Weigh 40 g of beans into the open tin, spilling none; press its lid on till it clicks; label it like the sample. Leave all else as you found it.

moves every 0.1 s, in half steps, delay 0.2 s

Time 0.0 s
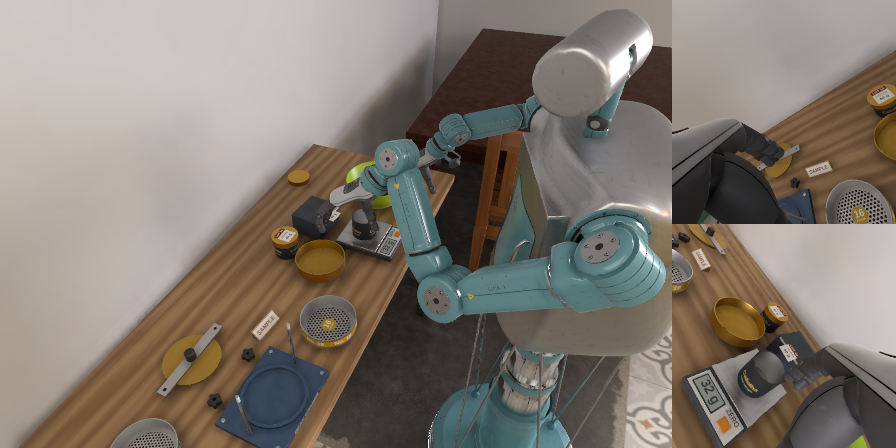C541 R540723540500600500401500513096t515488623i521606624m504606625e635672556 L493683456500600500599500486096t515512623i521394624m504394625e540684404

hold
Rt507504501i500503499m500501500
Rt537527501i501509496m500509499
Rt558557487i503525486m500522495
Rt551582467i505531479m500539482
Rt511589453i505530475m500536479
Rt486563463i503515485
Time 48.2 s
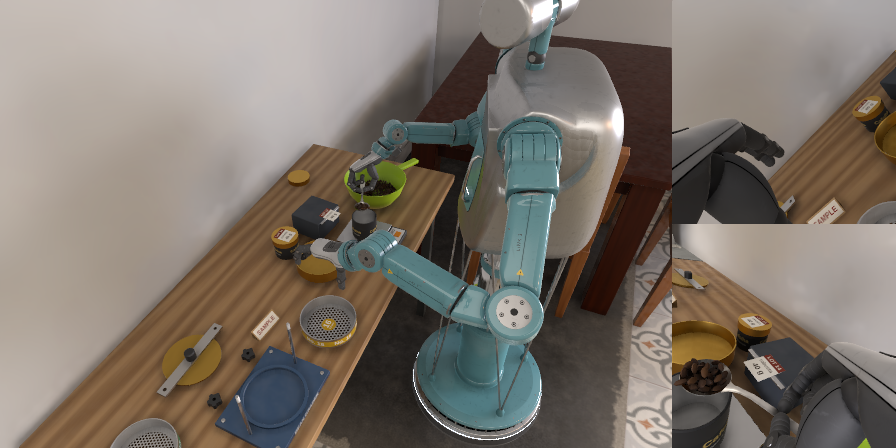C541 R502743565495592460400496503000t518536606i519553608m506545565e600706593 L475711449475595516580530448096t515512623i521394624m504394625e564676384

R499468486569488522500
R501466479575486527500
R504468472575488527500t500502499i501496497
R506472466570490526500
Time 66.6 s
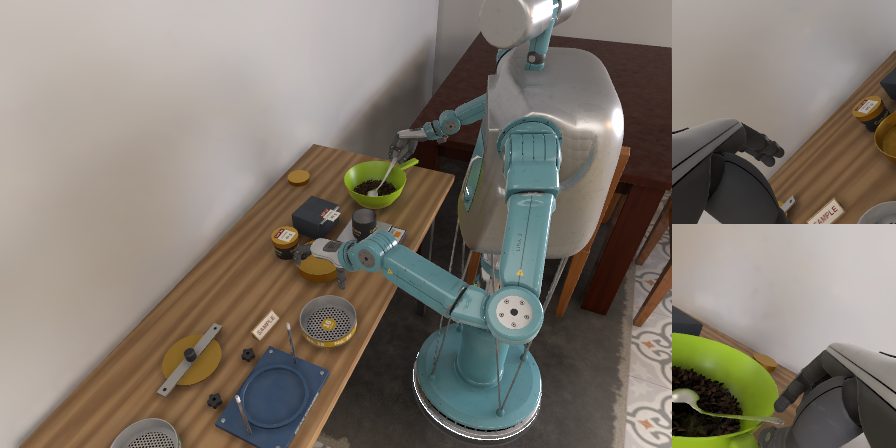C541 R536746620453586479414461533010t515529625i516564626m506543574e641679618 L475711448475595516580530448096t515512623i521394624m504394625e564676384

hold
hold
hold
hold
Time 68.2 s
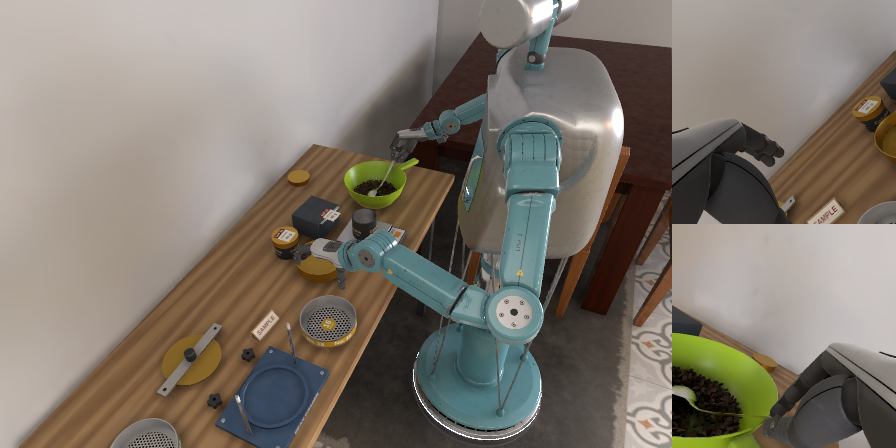C541 R536746620453586479414461533000t516540624i517555626m506543572e641679618 L475711448475595516580530448096t515512623i521394624m504394625e564676384

Rm500500497
Ri502489496m500500497
Rt499505498i501492497m500500497
Rt499503499i501495498m500500497
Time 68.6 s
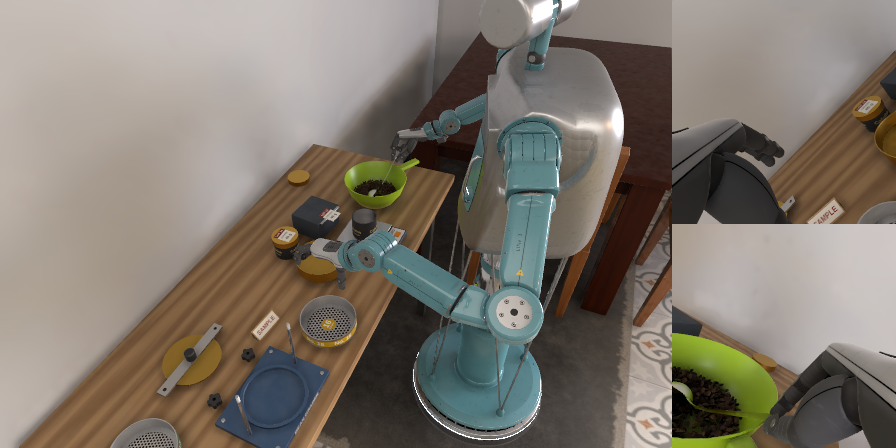C541 R536746620453586479414461533000t516541624i516554626m506543569e641679618 L475711448475595516580530448096t515512623i521394624m504394625e564676384

R500500500m500501498
hold
hold
hold
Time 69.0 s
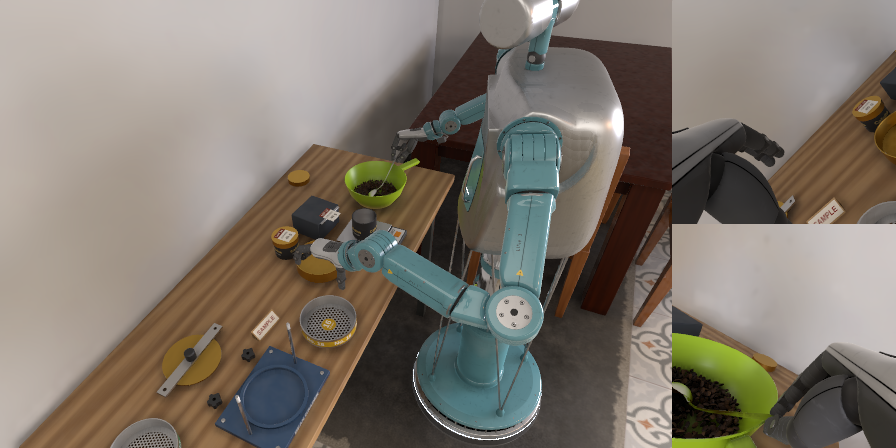C541 R536746620453586479414461533000t516540624i516554625m506544566e641679618 L475711448475595516580530448096t515512623i521394624m504394625e564676384

hold
hold
Rt500504499m500500501
hold
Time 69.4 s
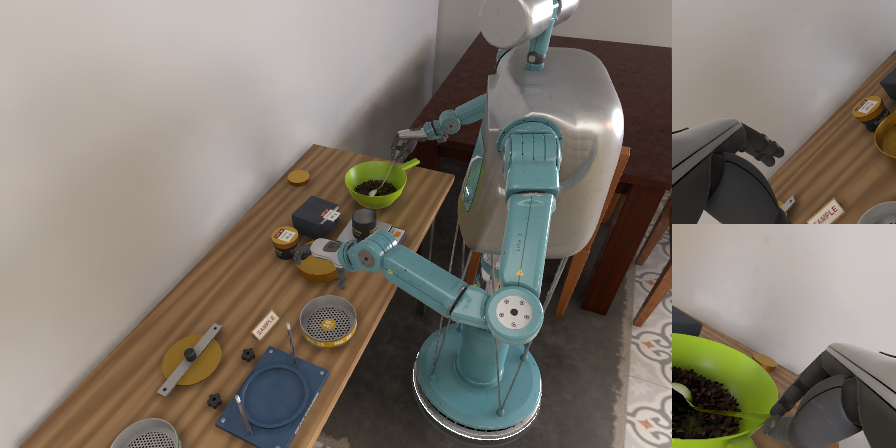C541 R536746620453586479414461533000t515539624i516554625m506544566e641679618 L475711448475595516580530448096t515512623i521394624m504394625e564676384

hold
hold
hold
hold
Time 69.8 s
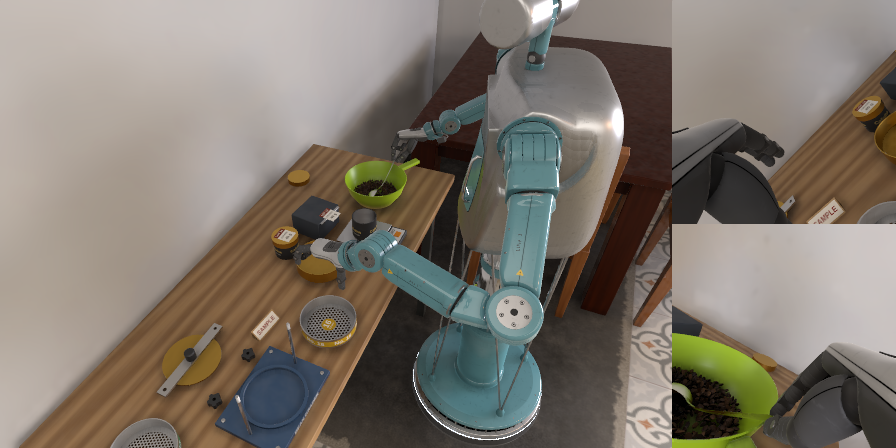C541 R536746620453586479414461533000t515539624i516554625m506544566e641679618 L475711448475595516580530448096t515512623i521394624m504394625e564676384

hold
hold
hold
hold
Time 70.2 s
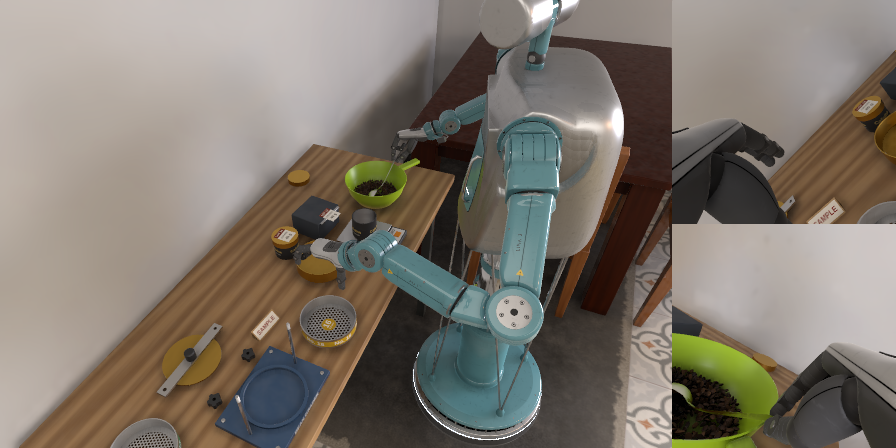C541 R536746620453586479414461533000t515539624i516554625m506544567e641679618 L475711448475595516580530448096t515512623i521394624m504394625e564676384

hold
hold
hold
hold
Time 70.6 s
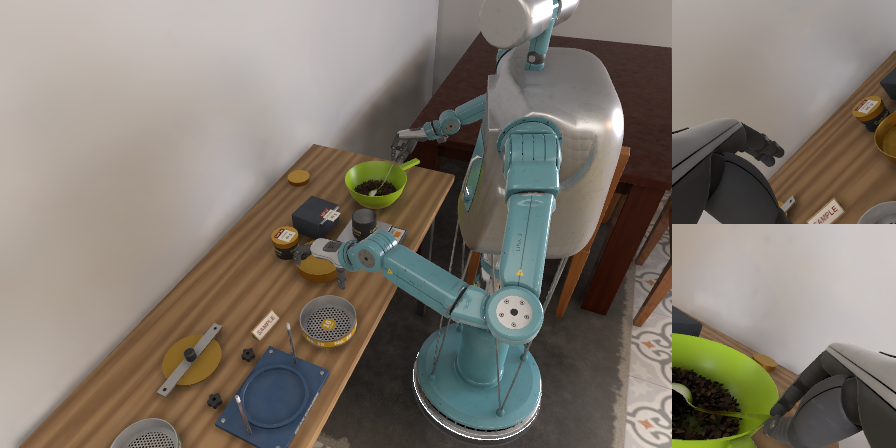C541 R536746620453586479414461533000t515539624i516554625m506544567e641679618 L475711449475595516580530448096t515512623i521394624m504394625e564676384

hold
hold
hold
hold
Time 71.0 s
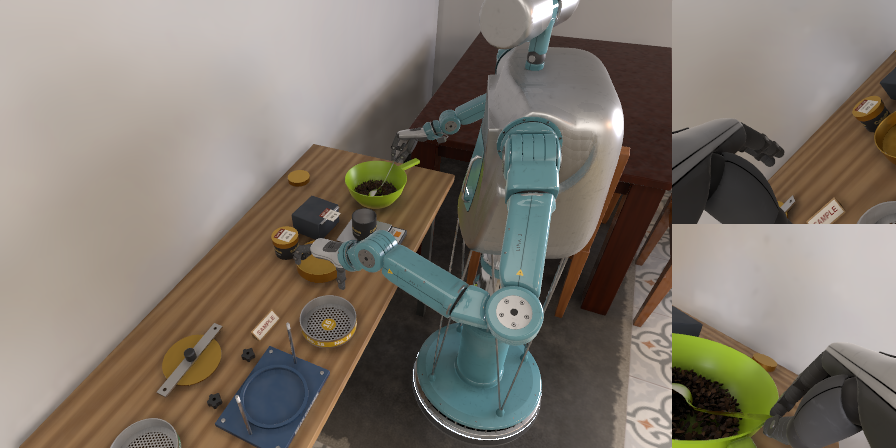C541 R536746620453586479414461533000t515539624i516554625m506544567e641679618 L475711449475595516580530448096t515512623i521394624m504394625e564676384

hold
hold
hold
hold
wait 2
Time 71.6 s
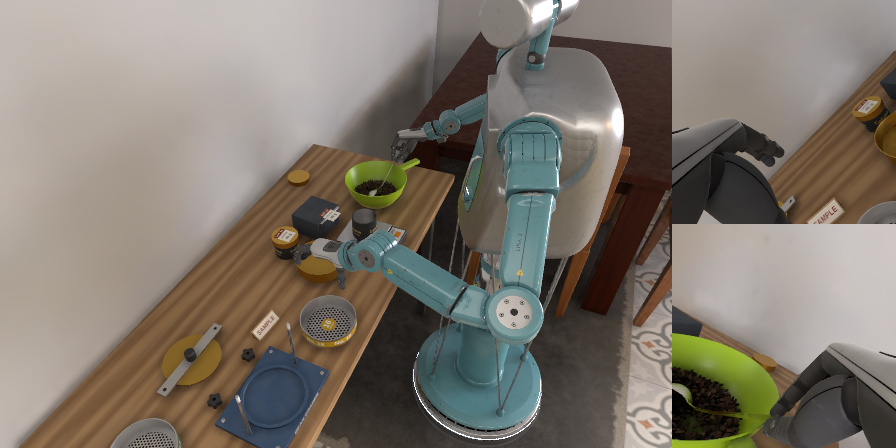C541 R536746620453586479414461533000t515539624i516554625m506544567e641679618 L475711449475595516580530448096t515512623i521394624m504394625e564676384

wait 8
Rt501505499i500496499
hold
hold
R500498500502500500500
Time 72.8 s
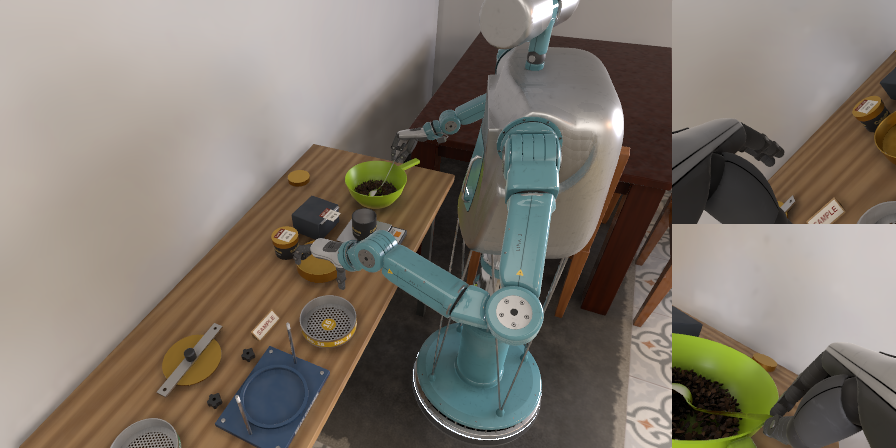C541 R536746620453586479414461533000t516540624i516555625m506544567e641679618 L475711448475595516580530448096t515512623i521394624m504394625e564676384

R500496500500500498500
R500496500494504493500
R498496500487510489500
R499498502479516480500
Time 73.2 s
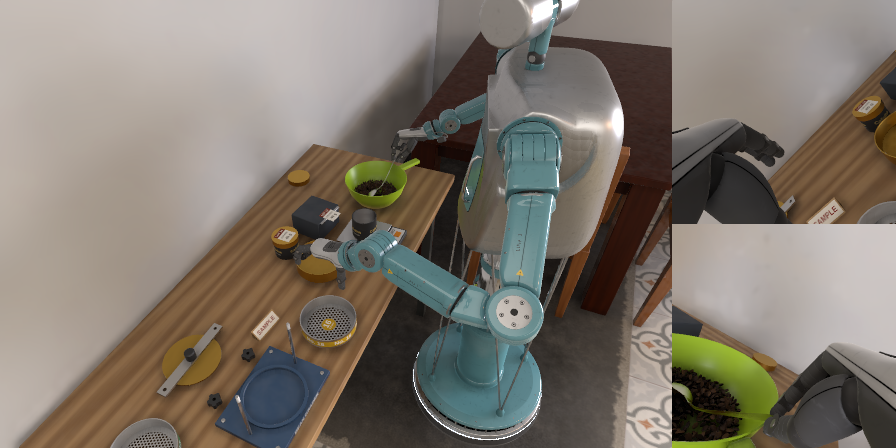C541 R536746620455587478413464534000t516540624i516555626m506544567e641680617 L475711449475595516580530448096t515512623i521394624m504394625e564676384

R497500503471520472500
R495500503468522469500
R495498505467524467500
R497498505467524467500
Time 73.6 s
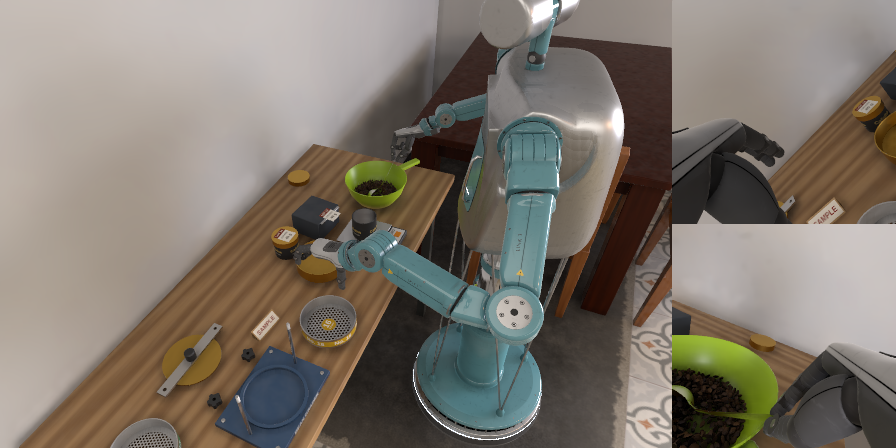C541 R536746620467588466415488551000t516540624i516555626m506544567e640685613 L475711448475595516580530448096t515512623i521394624m504394625e564676384

R497498505467522467500
R497500505469520466500
R497502505469520466500
R497502505469522466500
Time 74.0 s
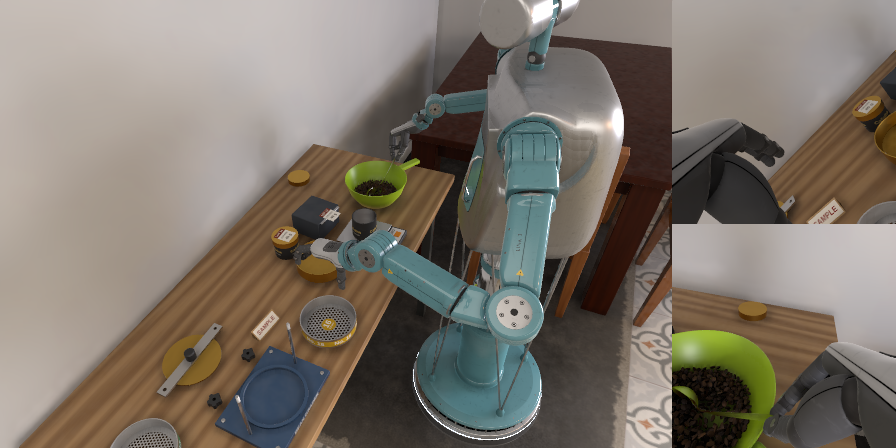C541 R535745620481584449426522563000t516540624i516555626m506544567e633687615 L475711448475595516580530448096t515512623i521394624m504394625e564676384

R497502505469522466500
R499502502469520464500
R499502502471520464500
R499504504471520466500
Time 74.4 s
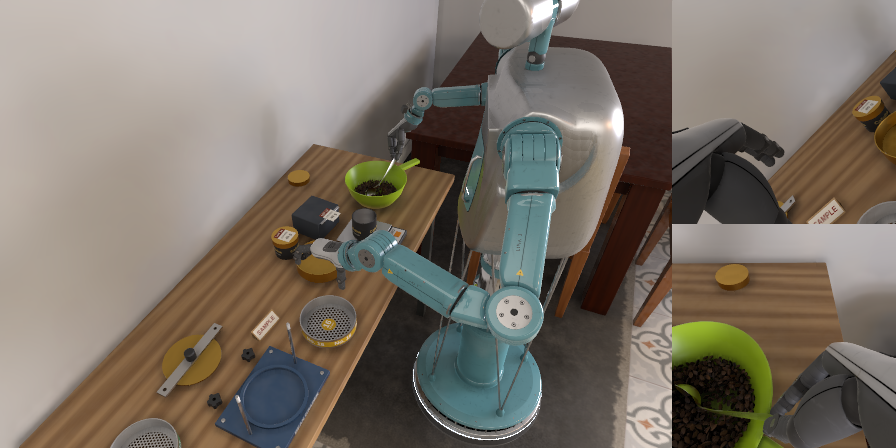C541 R535745620491573432446554565000t516540624i516555626m506544567e623686619 L475711448475595516580530448096t515512623i521394624m504394625e564676384

R499506504471522466500
R499506504471522464500
R499508504471520464500
R500508502471520464500
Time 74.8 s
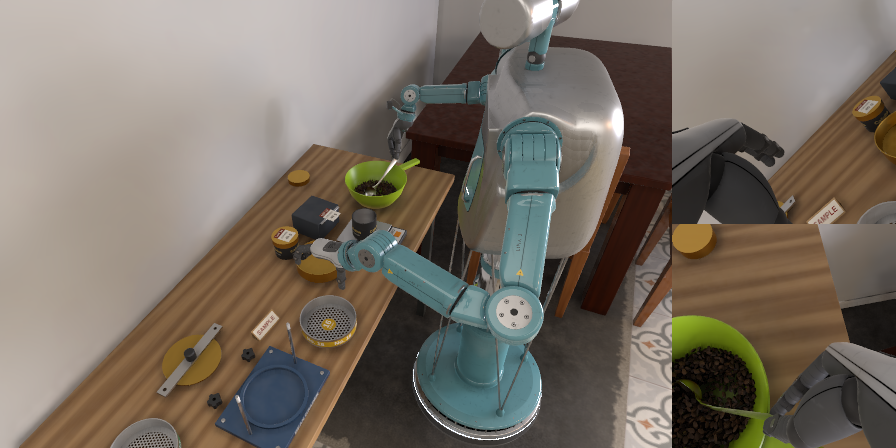C541 R535746620496559420470576558000t516540624i516555626m506544567e615687620 L475711449475595516580530448096t515512623i521394624m504394625e564677384

R500508500473522463500
R500508502475522463500
R500510502475520465500
R500508500478516470500
